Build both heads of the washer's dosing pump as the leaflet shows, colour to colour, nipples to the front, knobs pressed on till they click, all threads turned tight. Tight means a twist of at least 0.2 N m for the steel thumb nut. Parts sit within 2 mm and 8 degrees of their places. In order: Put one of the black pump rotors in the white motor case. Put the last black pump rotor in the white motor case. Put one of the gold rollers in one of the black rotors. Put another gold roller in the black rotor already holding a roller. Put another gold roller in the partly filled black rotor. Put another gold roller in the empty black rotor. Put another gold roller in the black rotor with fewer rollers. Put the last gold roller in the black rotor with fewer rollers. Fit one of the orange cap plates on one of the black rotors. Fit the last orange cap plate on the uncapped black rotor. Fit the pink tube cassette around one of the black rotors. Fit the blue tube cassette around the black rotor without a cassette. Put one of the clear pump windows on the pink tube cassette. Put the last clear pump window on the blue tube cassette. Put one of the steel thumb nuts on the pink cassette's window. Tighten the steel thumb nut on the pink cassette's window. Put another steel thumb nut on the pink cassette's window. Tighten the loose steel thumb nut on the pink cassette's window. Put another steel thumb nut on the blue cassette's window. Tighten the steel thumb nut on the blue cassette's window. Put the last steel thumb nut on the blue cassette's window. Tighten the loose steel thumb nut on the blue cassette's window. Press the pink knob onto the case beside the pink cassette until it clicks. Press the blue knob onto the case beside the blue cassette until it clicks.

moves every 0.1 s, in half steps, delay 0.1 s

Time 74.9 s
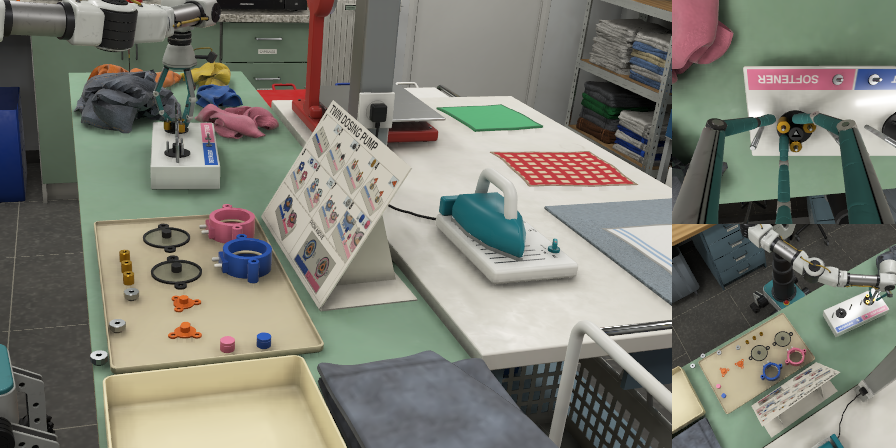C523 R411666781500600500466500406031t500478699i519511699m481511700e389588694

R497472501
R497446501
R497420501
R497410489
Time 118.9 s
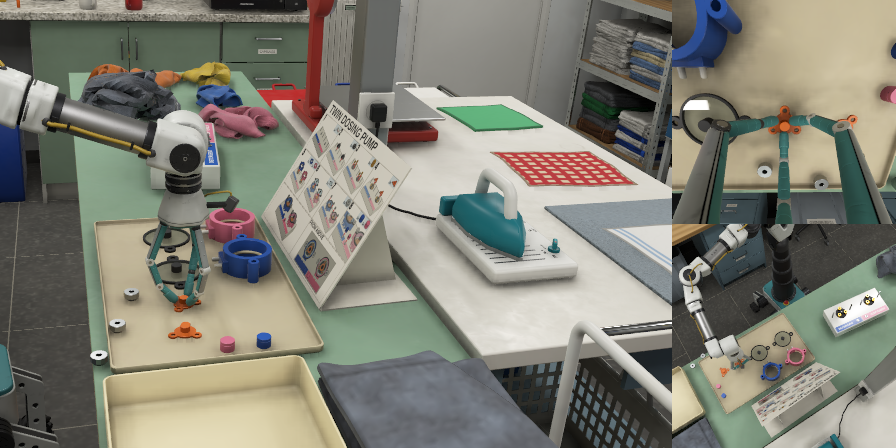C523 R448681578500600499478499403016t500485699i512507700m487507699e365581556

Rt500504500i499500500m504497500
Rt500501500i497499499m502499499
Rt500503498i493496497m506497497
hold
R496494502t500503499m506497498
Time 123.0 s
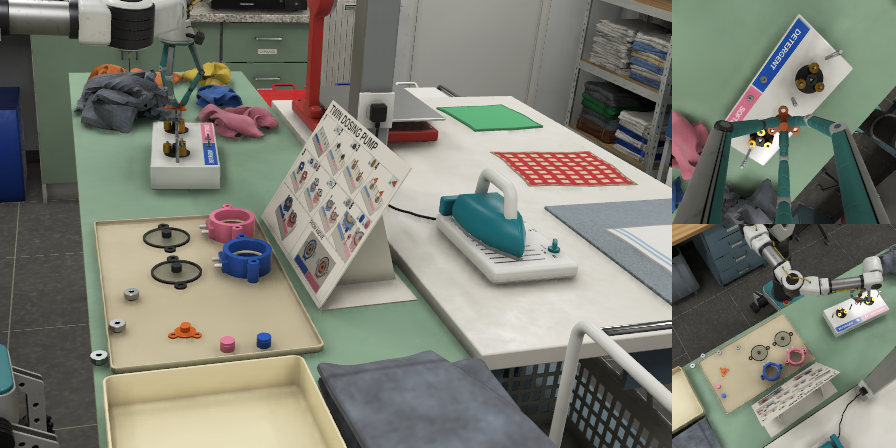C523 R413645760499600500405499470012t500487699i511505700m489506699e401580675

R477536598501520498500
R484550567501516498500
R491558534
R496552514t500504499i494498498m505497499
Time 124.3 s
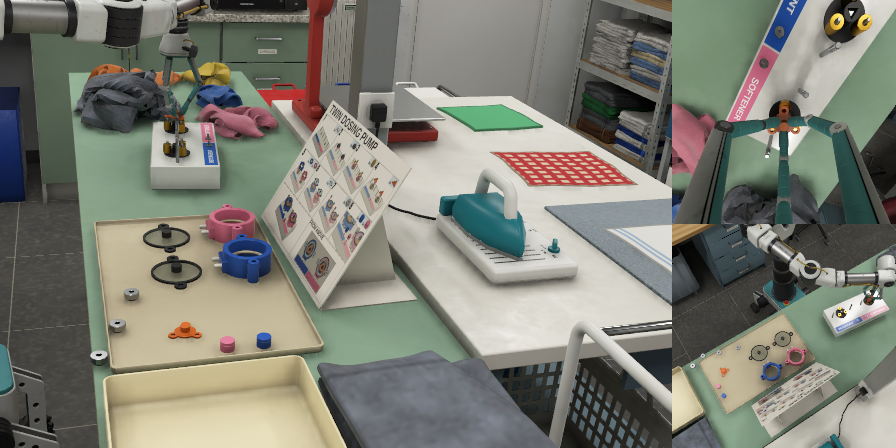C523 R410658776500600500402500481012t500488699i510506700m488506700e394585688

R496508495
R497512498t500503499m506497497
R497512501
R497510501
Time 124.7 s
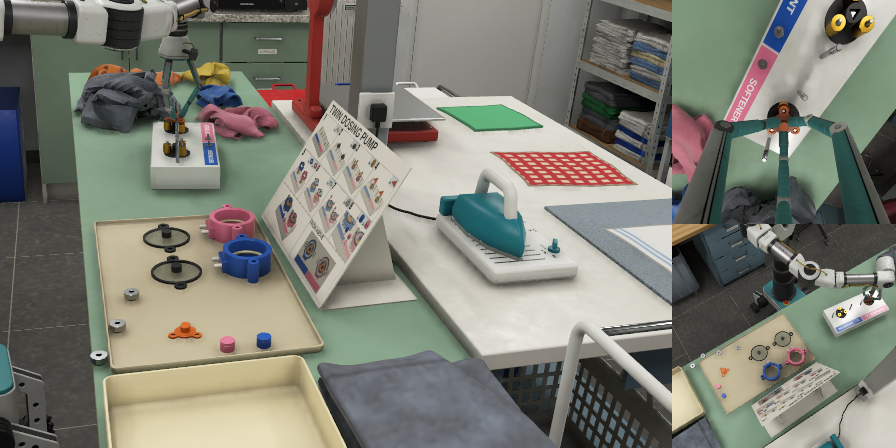C523 R410660776500600500402500480012t500488699i510506700m488506699e394586688

hold
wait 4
R496500500
R497500498
Ri495497499m506498499
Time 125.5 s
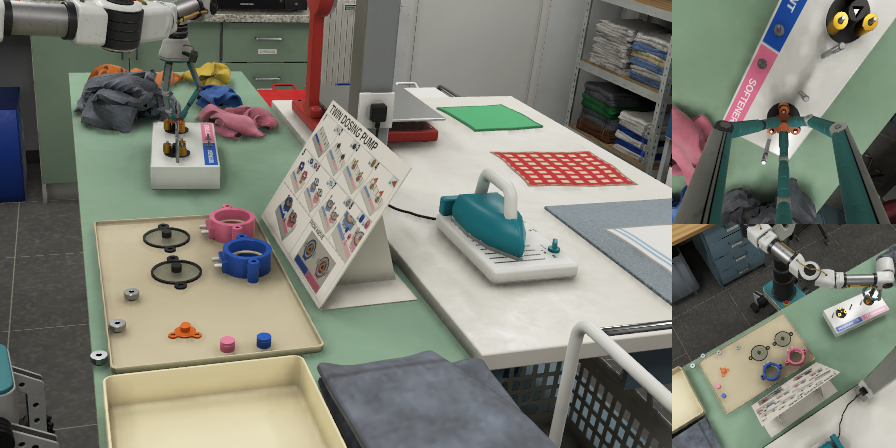C523 R410661776500600500402500480012t500488699i510506699m488506699e394586687

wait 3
Rt500502499i498499499m503499499
Rt500501500i500500499m500500499
Rt500499500i501501500m499501500
Rt500498500i502501500m499501500
Rt500497500m498501500
Rt500497500i503502500m497502500
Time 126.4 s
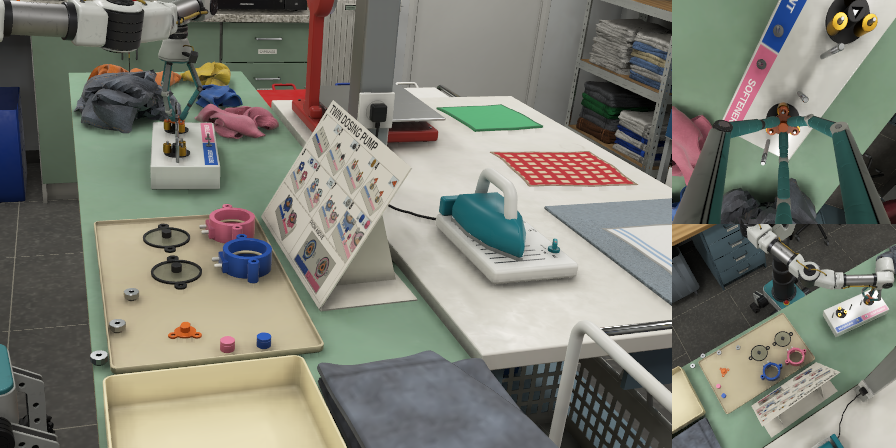C523 R410661775500600500402500480016t500485699i511507699m486507699e394587687

Rt500495500i508505500m494504500
Ri509505500
Rt500497500i508504500m495503500
Ri501501500m500501500
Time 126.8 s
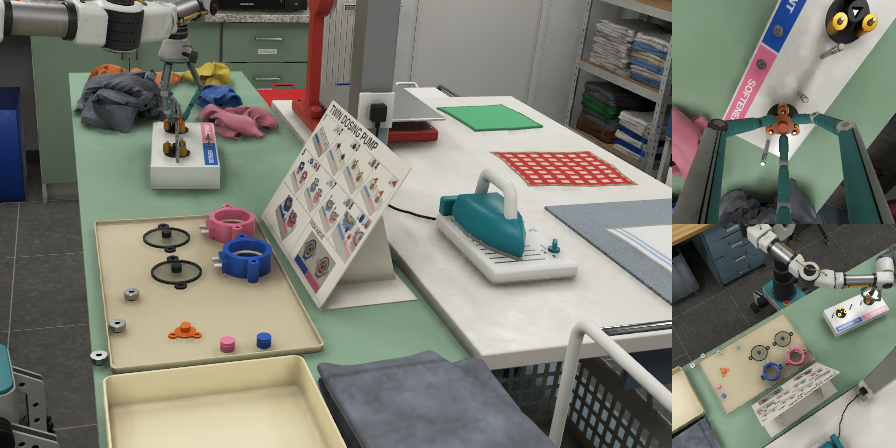C523 R410661775500600500402500480031t500480699i520512699m480511699e394587687

R496488502i498499500m502499500
R496470502
R498450496
R499436486500498500500
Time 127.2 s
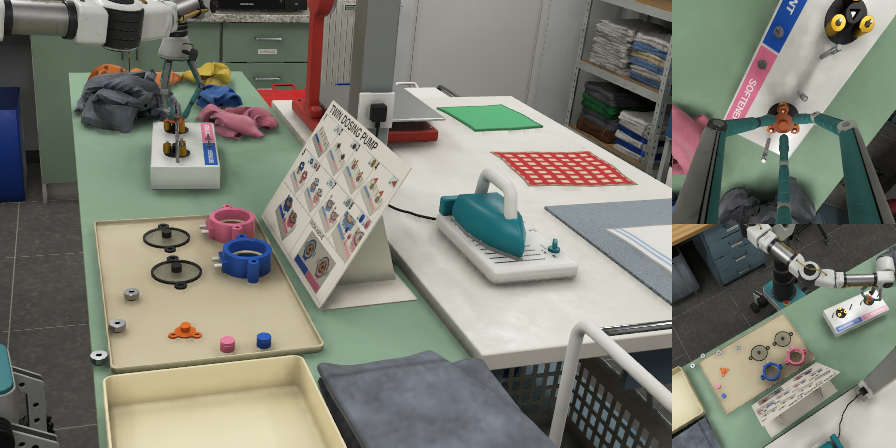C523 R410657776500600500402500480029t500479699i518511699m482510699e395585687

R505438459500496500500
R512452428500494500500
R519470397500494500500
R522484376499492502500
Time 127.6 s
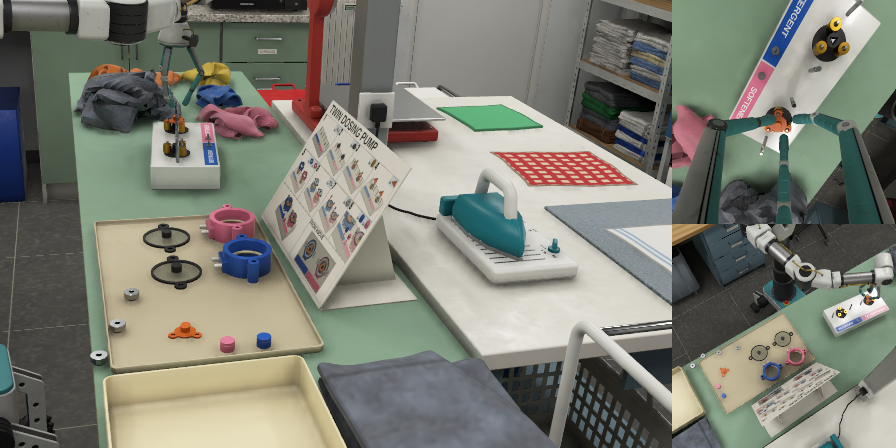C523 R412649766500600501403500477029t500479699i518511699m482510699e401581676

R522490367499492502500
R523494363499492502500
R523498363497492501500
R523500363497494501500
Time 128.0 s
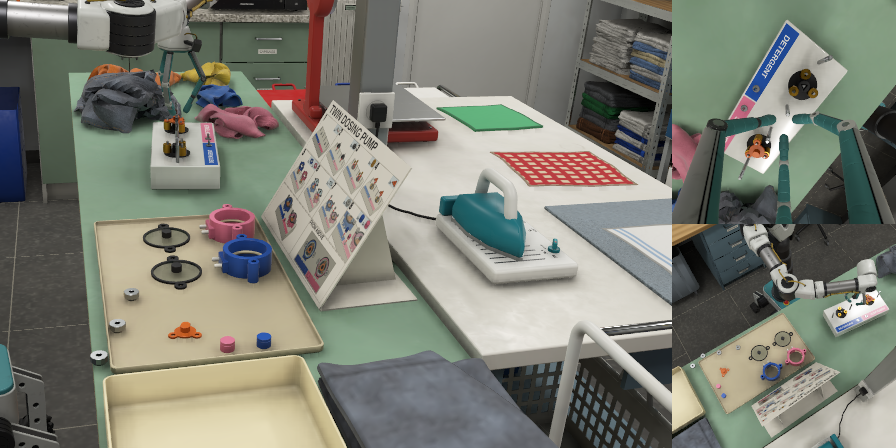C523 R416648742500600501404500472029t500479699i518511699m482510699e408582653

R522502364497494501500
R523504365499492502500
R523504365499492502500
R523506363499492502500
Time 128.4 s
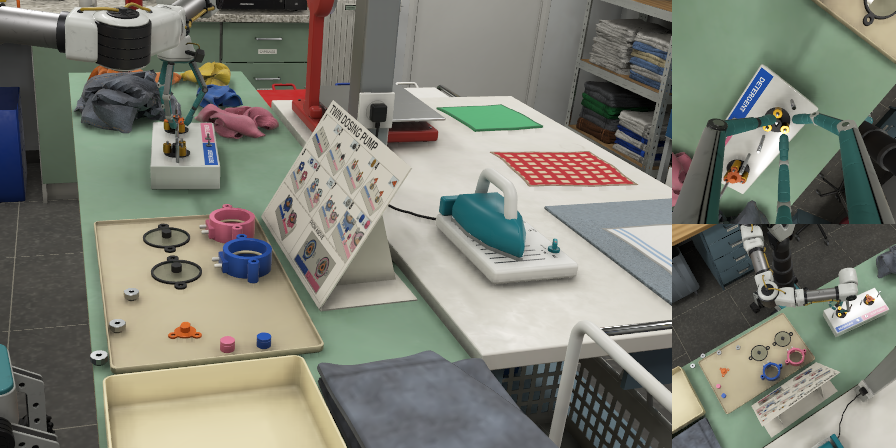C523 R420649719500600501405500468029t500479699i518511699m482510699e409583631

R523506363498492499500
R523508363498492499500
R523508365498492499500
R523508365499494502500
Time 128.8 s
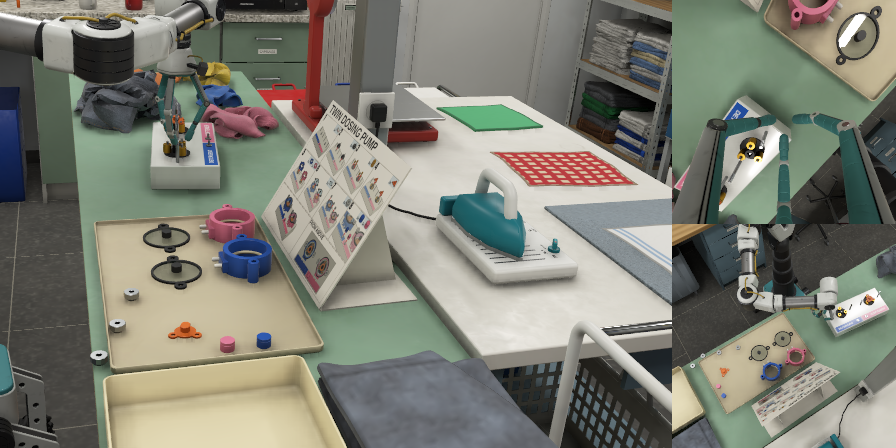C523 R425650696500600501407501464029t500479699i518511699m482510699e405584609

R523510365499494502500
R523510365499492502500
R523512365498492499500
R522510364498492499500
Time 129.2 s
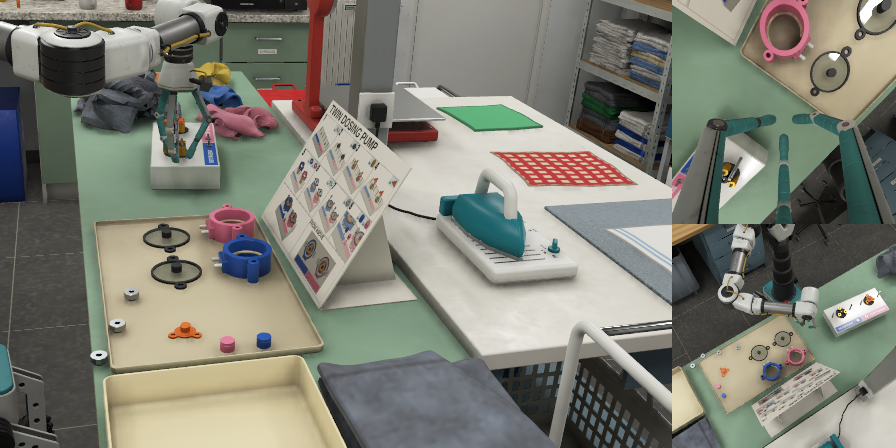C523 R429652672500600501408500460029t500479699i518511699m482510699e397583590

R522512364498494499500
R524512364500492500500
R523514365500492500500
R524514364500492500500
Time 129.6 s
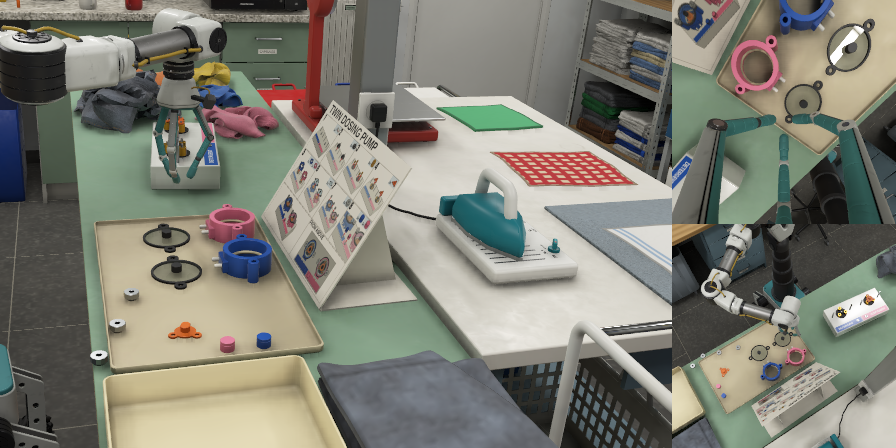C523 R434655649500600501410500456029t500479699i518511699m482510699e386582574

R523514365498494499500
R523514365498494499500
R522516364498492499500
R523518365500492500500
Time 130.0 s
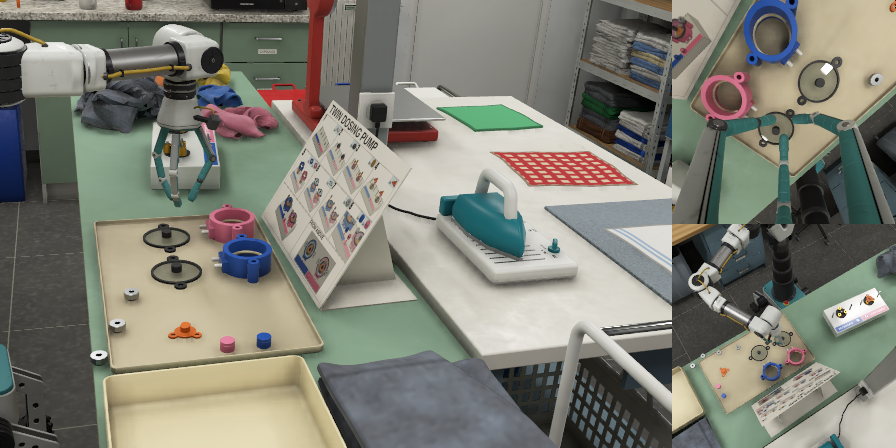C523 R438658626500600500412500452029t500479699i518511699m482510699e375581563

R522518364500492500500
R523520365500494500500
R523520365498492499500
R523522365498492499500
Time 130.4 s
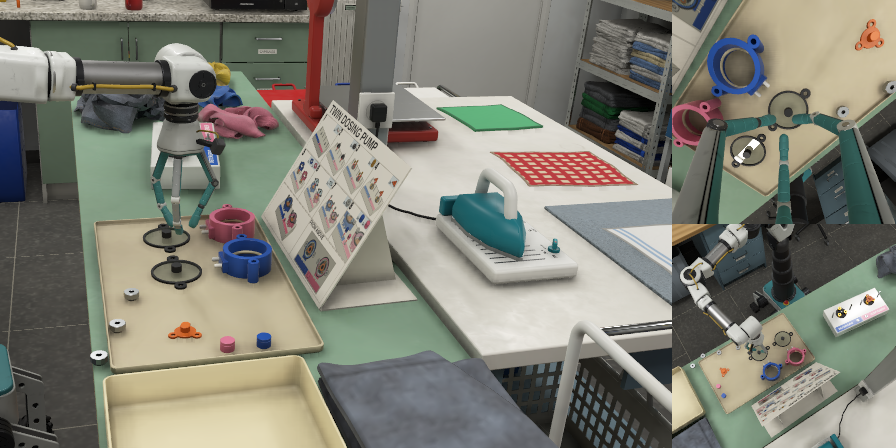C523 R443662603499600501414500449029t500479699i518511699m482510699e367579557

R522524367498492499500
R522524367498494499500
R522528367498494499500
R522530367499492497500
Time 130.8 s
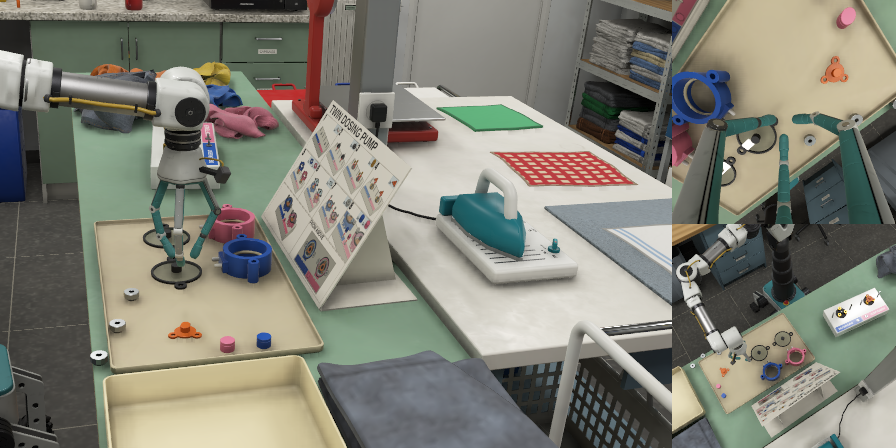C523 R447666580499600500417499445029t500479699i518511699m482510699e363578554

R521536373499492497500
R520540379499492497500
R515542402498494499500
R511542430498494499500
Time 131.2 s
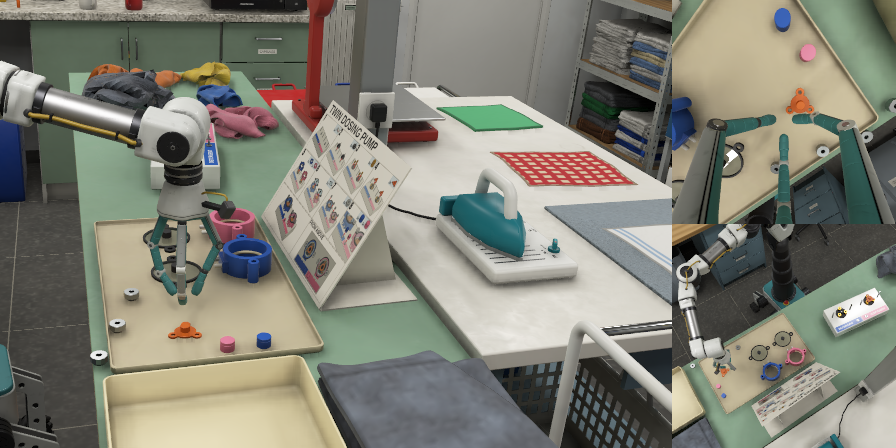C523 R451674559499600500419500441029t500479699i518511699m482510699e363579554

R506532462498494499500
hold
R498504496
hold
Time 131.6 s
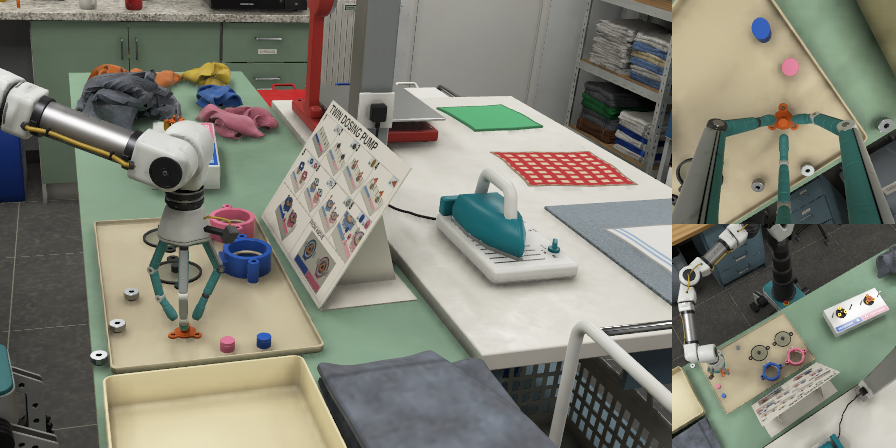C523 R452678553500600500421500439029t500479699i518511699m482510699e365581555

hold
hold
hold
R496494502
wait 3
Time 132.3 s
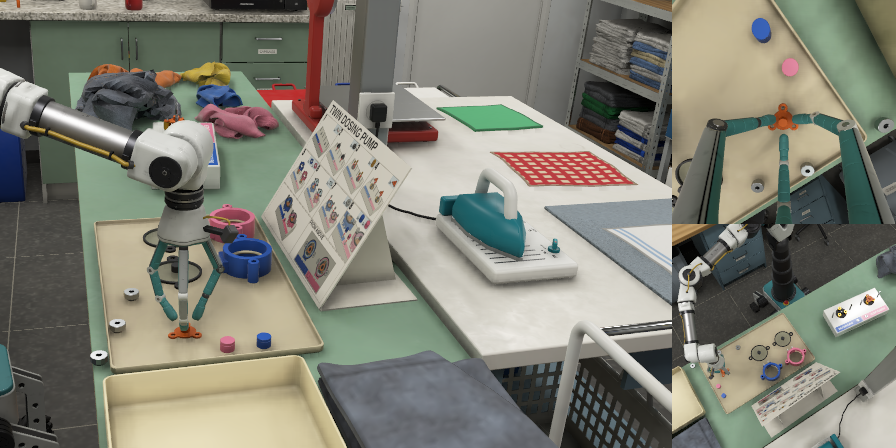C523 R452678554500600500421500439029t500479699i518511699m482510699e365581555

R497506505
R498514508
R498518508
R498514503
hold
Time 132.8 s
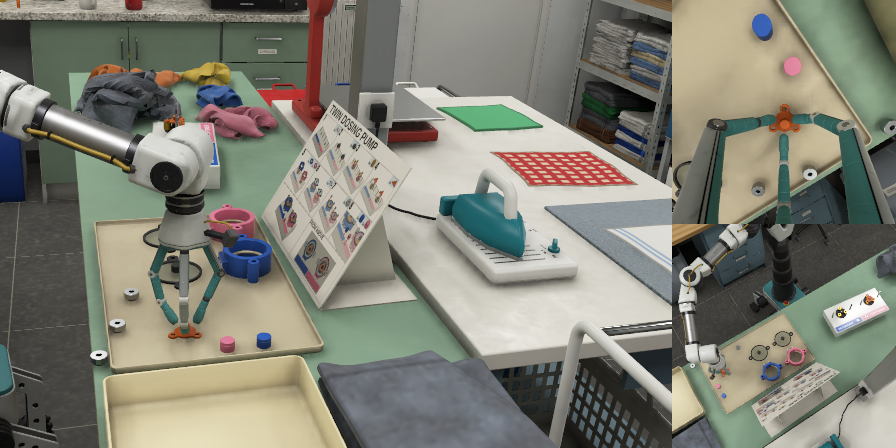C523 R452681554500600500421500439029t500479699i518511699m482510699e365582556

hold
R496498502
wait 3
Rt500504500i497498500m504498500
hold
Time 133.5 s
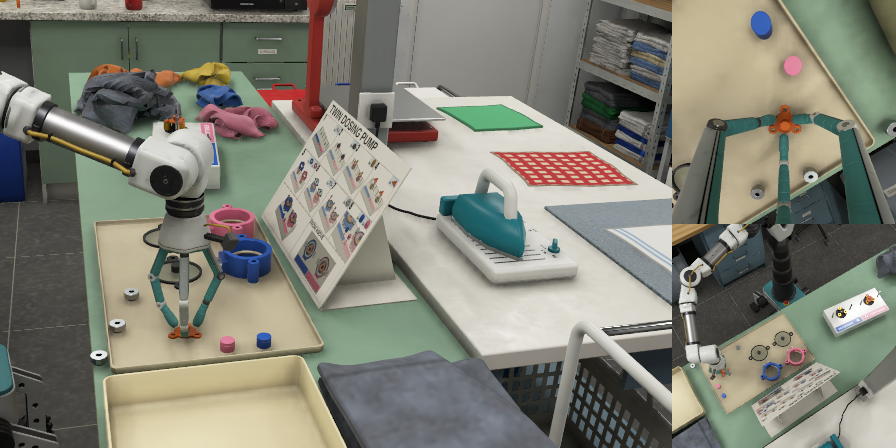C523 R452681554500600500421500439027t500480699i517510699m483510699e365582556

Rt500504500i496498500m504498500
Rt500504500i497498500m504498500
Rt500504500i497498500m504498500
Rt500504500i497498500m504498500
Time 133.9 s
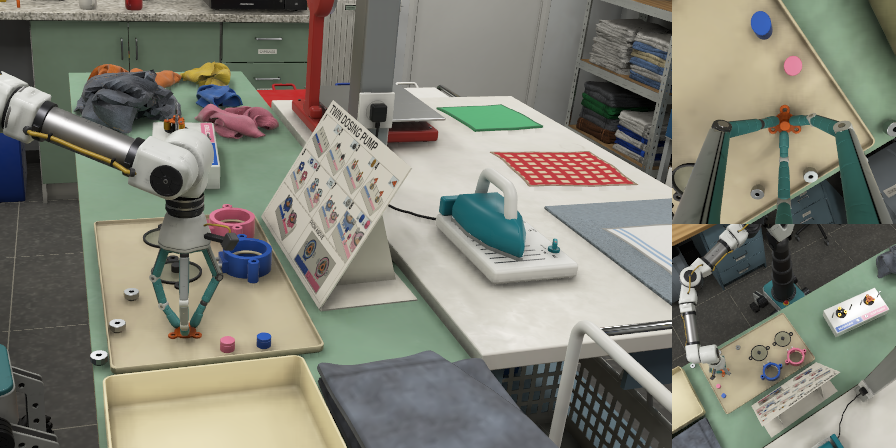C523 R452681554500600500421500439015t500486699i513508699m488507699e365582556

Rt500504500i496498500m504498500
Rt500501500i499499500m501499500
Rt500503499i495497498m505497498
hold
R497484505500498500500t500505499i494497498m506496498
R497462510500494500500m506497498
R492442530500486500500
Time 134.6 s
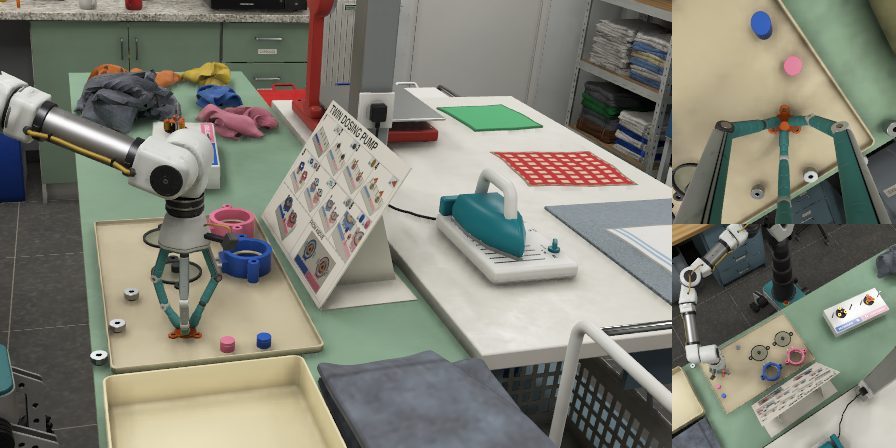C523 R452681554500600500421500439012t500488699i512507699m490506700e365581556

R485436561500478500500
R479440595500470500500
R473448617500466500500
R471454632500466500500
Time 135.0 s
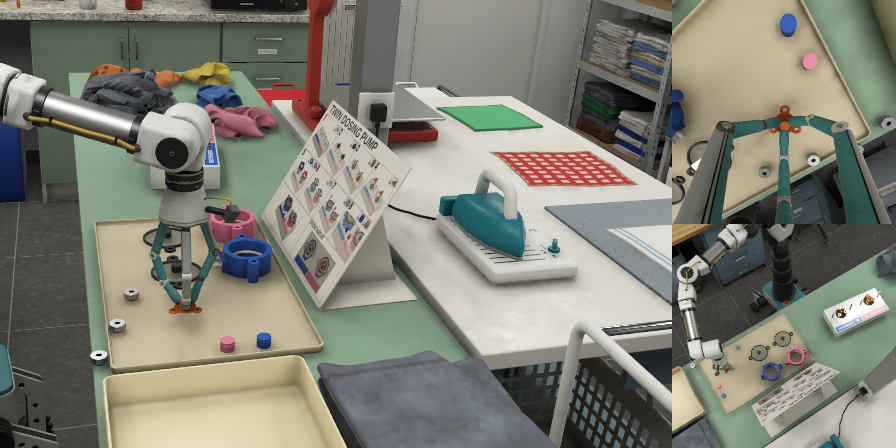C523 R450671565500600500430500429012t500488700i512507699m490506700e362578554

R471458636502466501500
R470460638502466501500
R470464638502466501500
R470466638500466500500
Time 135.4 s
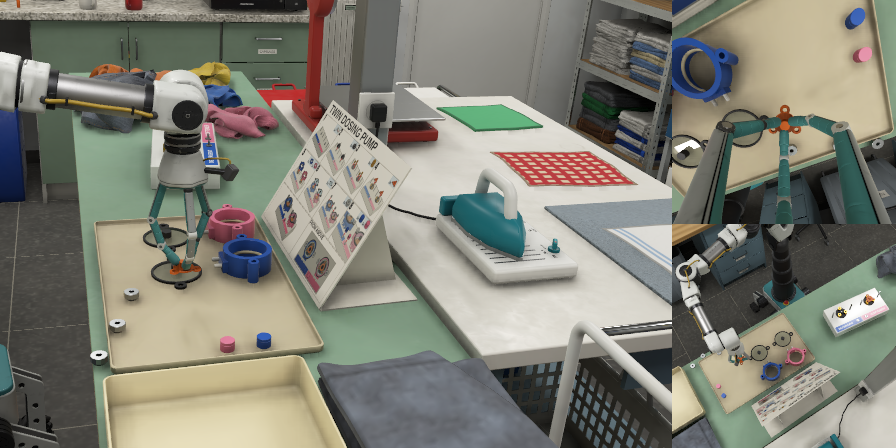C523 R446664588500600500445500416012t500488700i512507699m490506700e363578555

R469468640500466500500
R470470638500466500500
R469472640501466503500
R470474638501466503500e553514540
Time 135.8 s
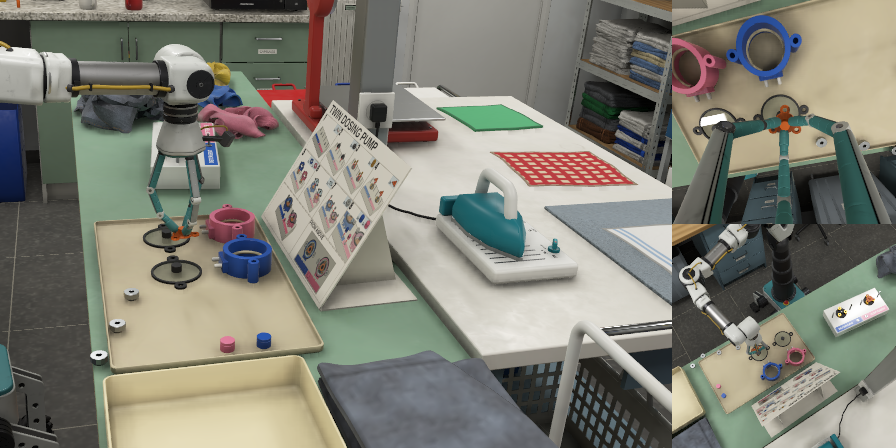C523 R441659611501600500463500407012t500488700i512507699m490506700e370581559

R471474641502466501500
R471474641500466500500
R469474640500466500500
R471476641500466500500
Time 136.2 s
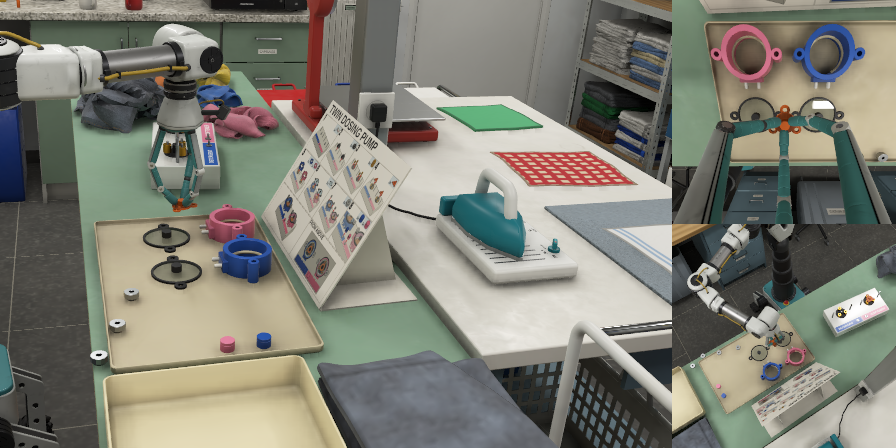C523 R436656635500600500483500401012t500488700i512507699m490506700e381583568

R469478640502466501500
R469478640502466501500
R469478640502466501500
R469480640500466500500
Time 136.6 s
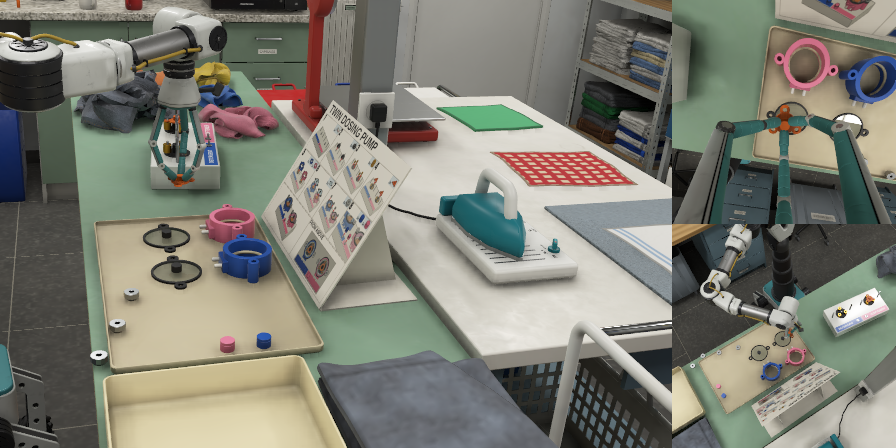C523 R432652658500600500503500400012t500488700i512507699m490506700e392586582

R471482641500466500500e557508601
R471482641500466500500e554500606
R471484641501466498500e547500609
R469486640501464498500
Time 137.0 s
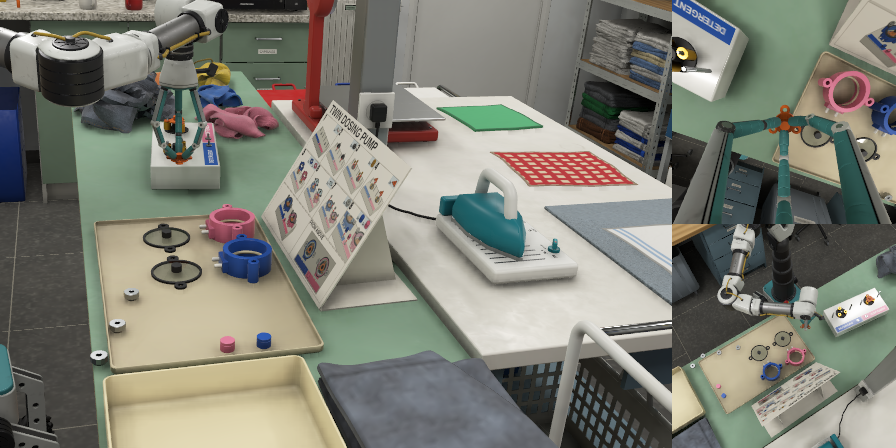C523 R427649682499600500523500403012t500488700i512507699m490506700e402587601

R469486640501466498500t500504498i495496498m506498498
R469490640501466498500
R469492640501466498500
R470496638501466498500
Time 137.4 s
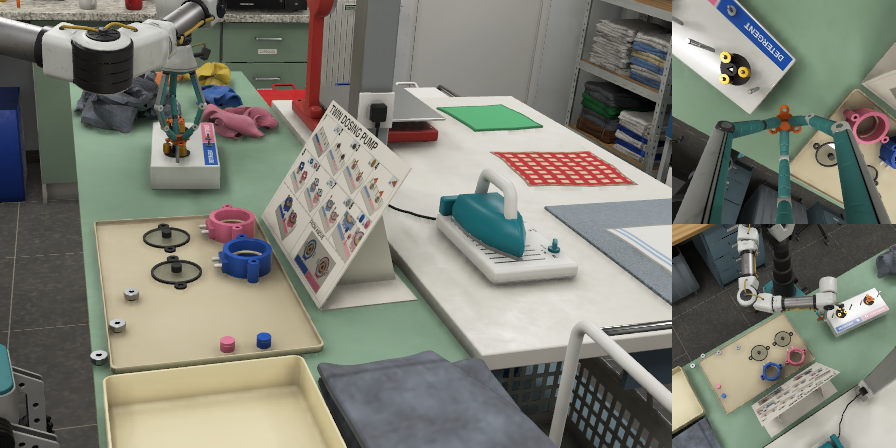C523 R423648706500600500542500409012t500489699i512507699m490507699e408587622

R470500633500466500500
R474512615500468500500
R480530586503472499500
R487546553503480499500
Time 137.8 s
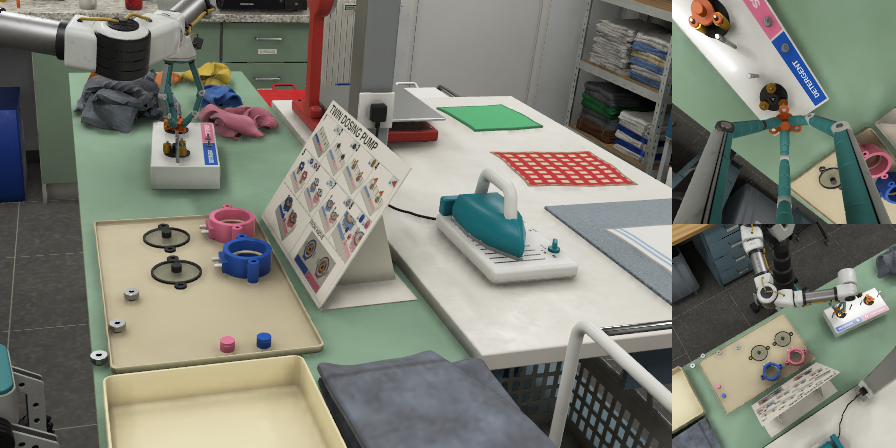C523 R419649727500600499559500419012t500489699i513507699m490507699e408588642

R493552524503488499500
R495544509i494498498m505496498
hold
hold
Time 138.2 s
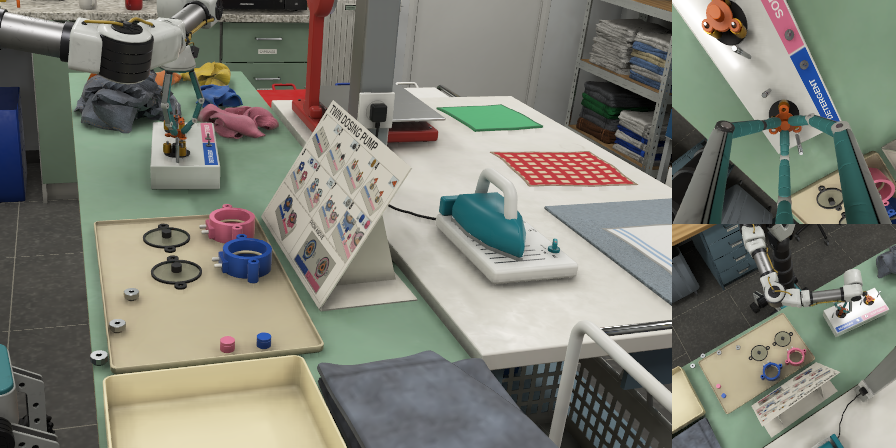C523 R418657732500600500565500424012t500489699i512507699m490507699e408591644

hold
hold
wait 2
R498500499
hold
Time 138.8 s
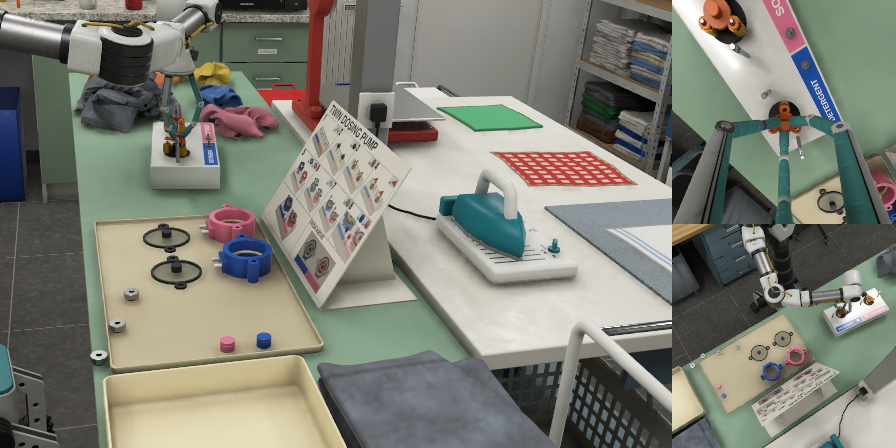C523 R418658732500600501565501424012t500489699i512507699m490506699e408591644

R498500499498500499500
hold
hold
hold
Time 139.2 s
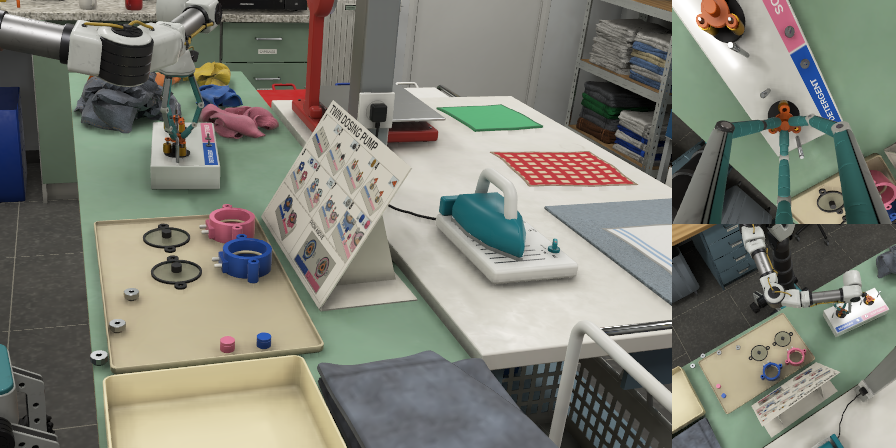C523 R418658732500600500565500424012t500489699i512507699m490506699e408591644

R495498501
R495500501
R495502501t500503499i494496498m506498498
R496506502
R496510502
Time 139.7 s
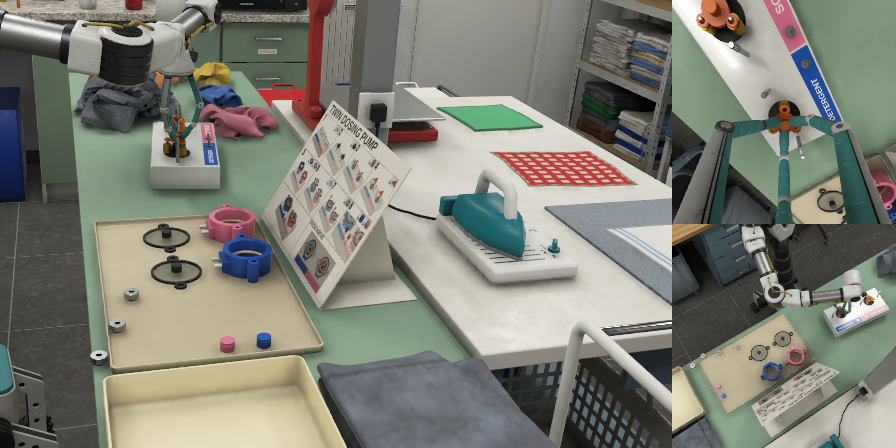C523 R417658732500600500565500424012t500488699i512507699m490507699e408592644

R497512501
R497508501
hold
hold
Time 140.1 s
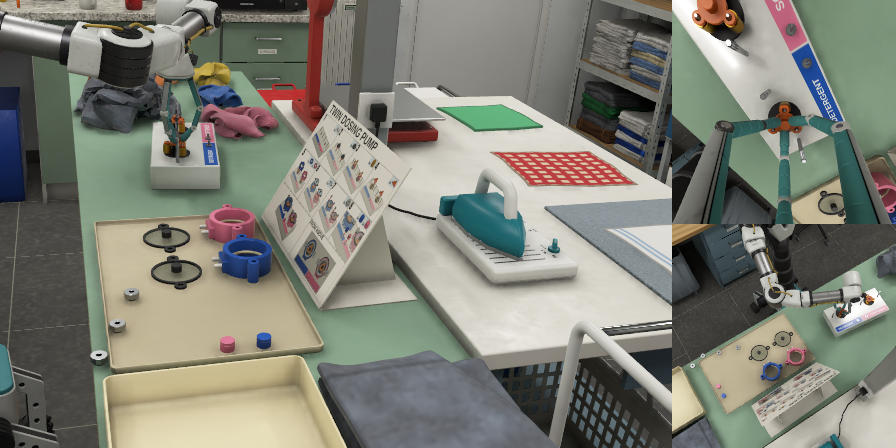C523 R417660732500600500565500424012t500488699i512507699m490507699e408593644

Rt500503500i495498499m504498499
Rt500501500i498499500m501499500
Rt500499500i501500500m499500500
Ri501501500m499501500
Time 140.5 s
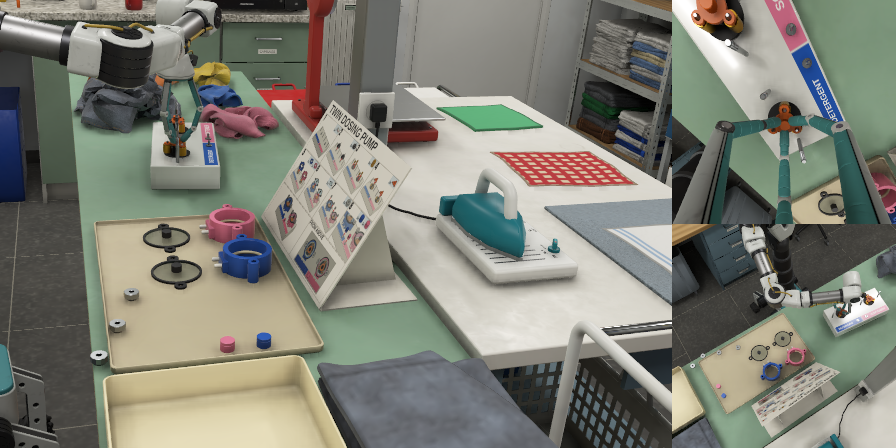C523 R417660732500600500565500424014t500487699i513507700m489507700e408593644

Rt500498500i502501500m499501500
Rt500497500i502501500m498502500
Rt500494500i505503500m494503500
Rt500489500i509505500m490505500
Rt500485500i512507500m487507500
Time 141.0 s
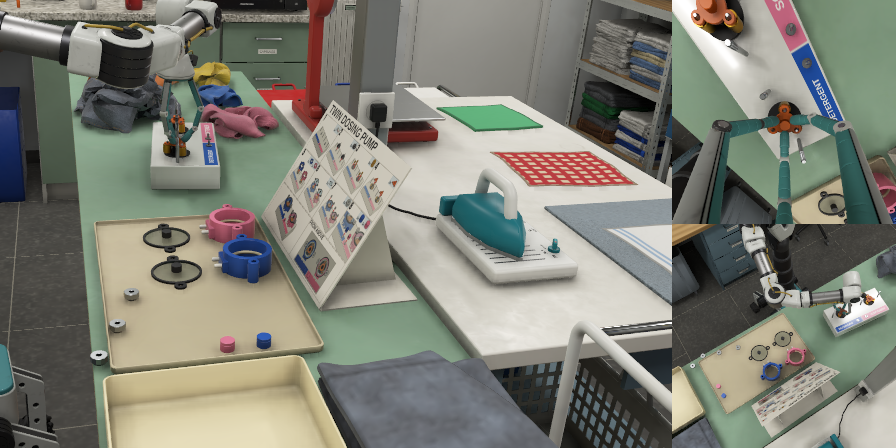C523 R417660732500600500565500424025t500482699i517510700m485510700e408593644

Rt500483500i514508500m485508500
Rt500483500i515509500m485508500
Rt500484500i515509499m485508499
Rt500484500i515509499m485509499
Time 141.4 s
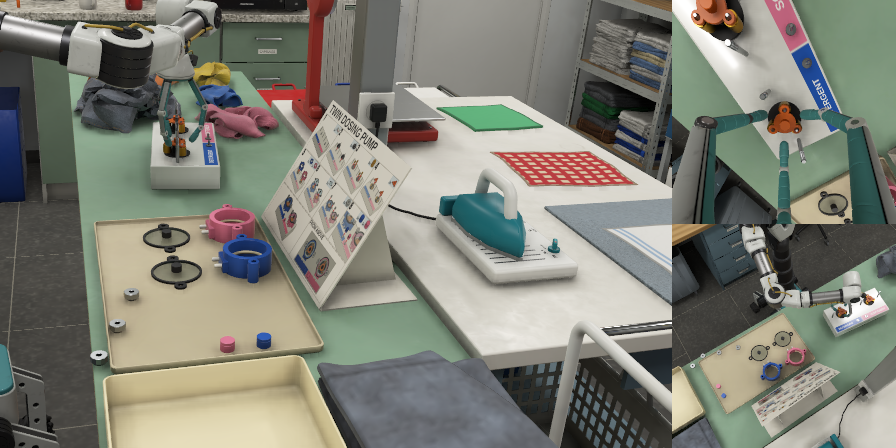C523 R417660732500600500565500424068t500459699i535520700m466520700e408593644

Rt500484500i515508500m485509500
Ri509505500
hold
R497494501
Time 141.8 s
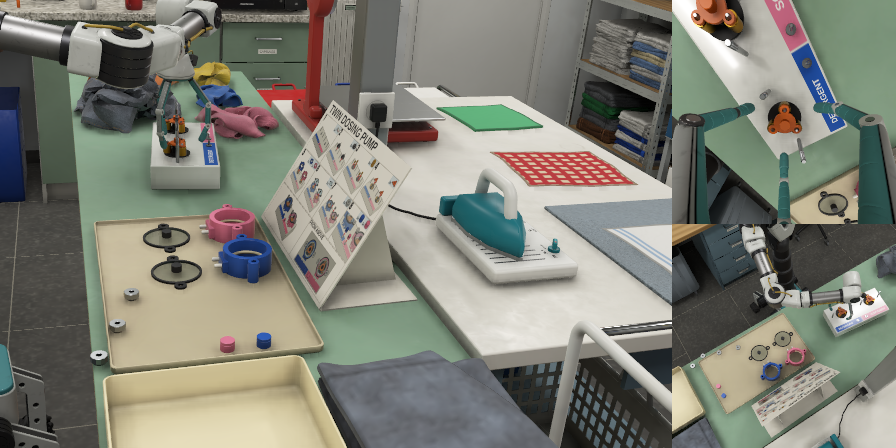C523 R417660732500600500565500424105t500441699i551529700m449529700e408593644

R497480501
R497462501
R501442494
R507434481
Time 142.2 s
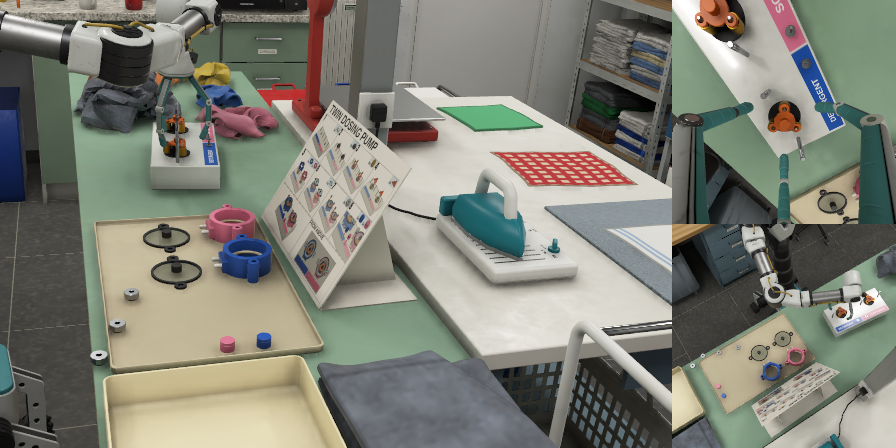C523 R417657732500600500565500424106t500441699i552530699m449530700e408590644

R523442453500498500500
R536458426500496500500
R551478400
R559490388500496500500
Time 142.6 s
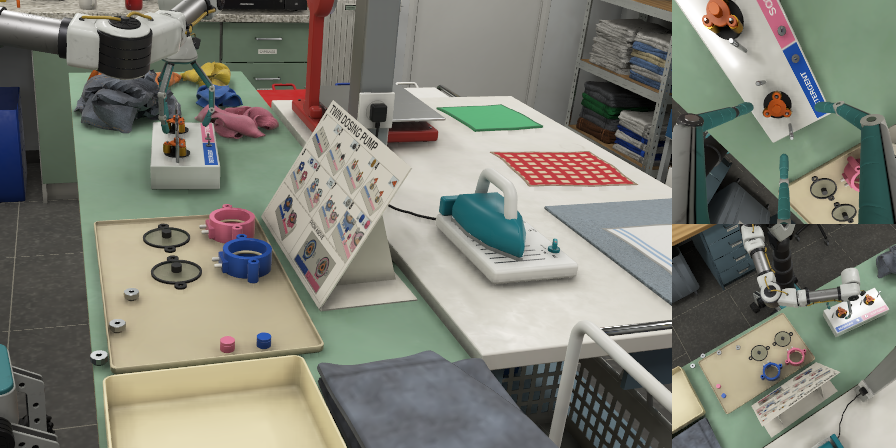C523 R422648724500600500566500425106t500441699i552530699m449530700e409586634

R562502383499496502500
R563508381499494502500
R563514381
R560516382498496499500
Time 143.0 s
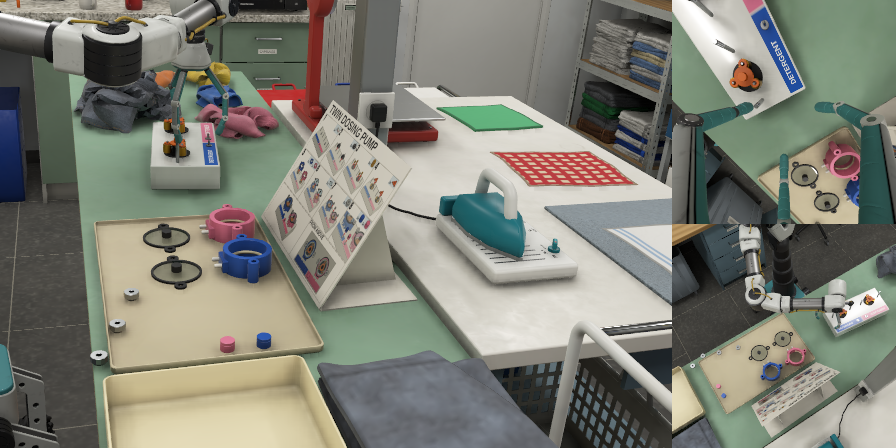C523 R433649704500600500568501427106t500441699i552530699m449530700e407586617

R560520382498496499500
R559524384
R561528385500496500500
R561534385500496500500
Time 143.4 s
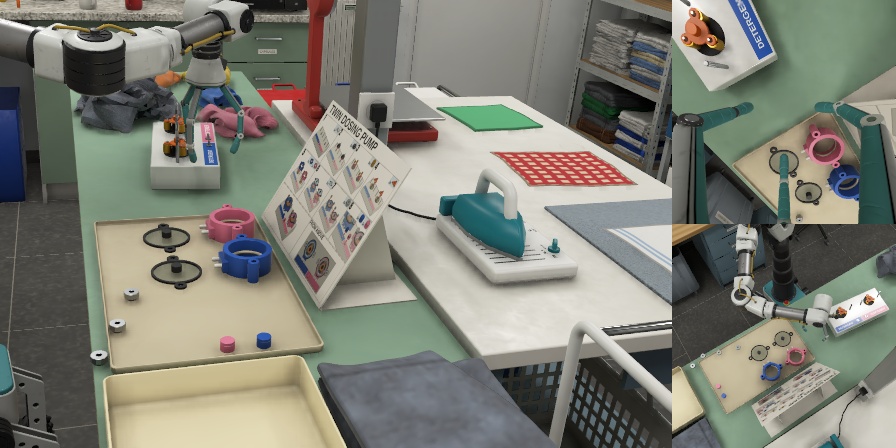C523 R444653683500600500569500428106t500441699i552530699m449530700e402587603

R560540387500494500500
R558546390
R551554400499496497500
R543560414499496497500
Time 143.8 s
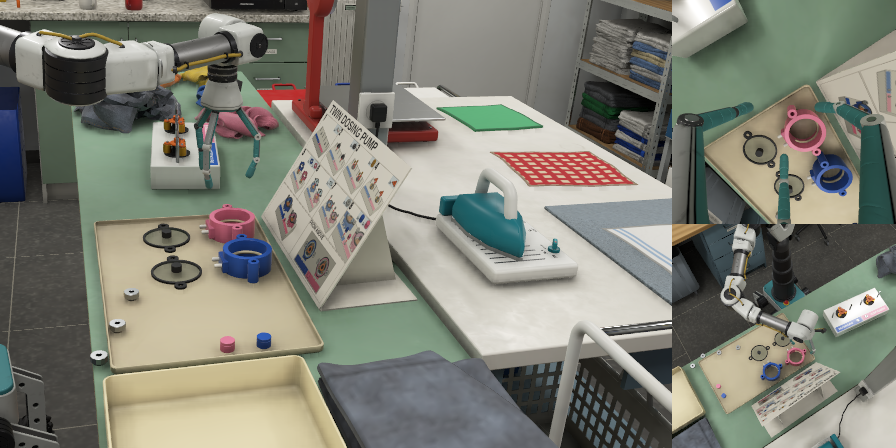C523 R454660664499600500571501430106t500441699i552530699m449530700e398589593

R531558439
R517550463498496499500
R506530485
R499514497
